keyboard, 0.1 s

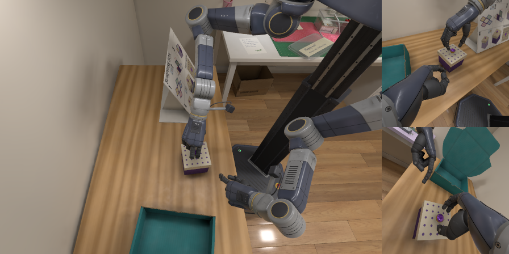R 54 659 361, 1 100 0, -23 0 -97, 42, tips 15 18 124, 24 76 125, 6 75 125, -10 41 61, -21 39 56. L 201 671 236, 27 80 54, 96 -18 -22, 0, tips 33 -78 95, 29 -110 121, 5 -41 64, -10 -38 59, -22 -38 54. Base. Camera 788, 4 82 57, 100 -5 0

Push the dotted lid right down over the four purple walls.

R> d5 r14 w8 ring 0 0 2 little 0 0 2
